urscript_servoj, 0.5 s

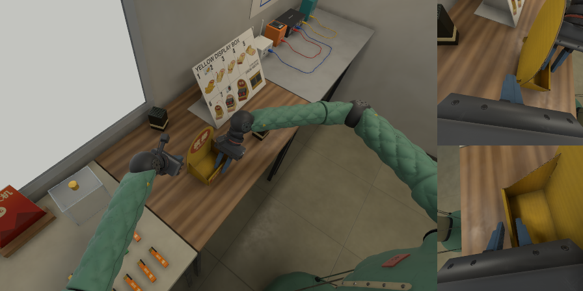R joints 74 31 -79 102 -81 68 -41, 724 81 36, -17 55 -82, 96 29 0, 26. L joints 92 58 -97 105 -67 45 -35, 814 210 101, 23 -66 -71, -94 -33 0, 0. Torso joints 565. Base. Camera 354 434 899, 43 -39 -81, -60 -80 6
servoj([1.2978, 0.5351, -1.3711, 1.7786, -1.4097, 1.1930, -0.7170]) # right
rq_move(195) # right
servoj([1.6133, 1.0160, -1.6959, 1.8332, -1.1646, 0.7795, -0.6089]) # left
rq_move(255) # left
set_torso([0.565])
set_base([0.000, 0.000, 0.0000])

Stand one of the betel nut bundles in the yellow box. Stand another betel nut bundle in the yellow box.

servoj([1.3514, 0.5784, -1.3353, 1.8347, -1.4221, 1.1825, -0.5381]) # right
rq_move(171) # right
servoj([1.6313, 1.0771, -1.6813, 1.8424, -1.1767, 0.7969, -0.5650]) # left
rq_move(220) # left
set_base([0.000, 0.000, -0.0003])
